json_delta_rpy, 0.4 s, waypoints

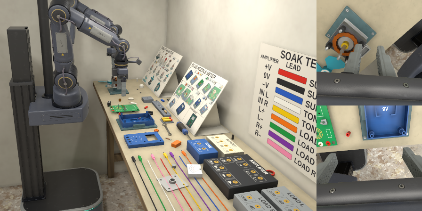R 321 -300 168, 0 0 -100, 0 -100 0, 110. L 370 152 185, 0 0 -100, -79 -61 0, 25. Base. Camera 34 -1835 646, 28 90 -34, 96 -29 3

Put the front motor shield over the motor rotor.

{"right": {"position": {"x": -0.4, "y": 0.1, "z": 0.0}, "rotation": {"roll": 0.0, "pitch": -0.1, "yaw": 0.0}}, "left": {"position": {"x": -25.0, "y": -65.6, "z": -60.0}, "rotation": {"roll": -0.2, "pitch": 0.1, "yaw": 0.0}}, "base": {"forward": 0.1, "left": 0.1, "turn_left": 0.0}}
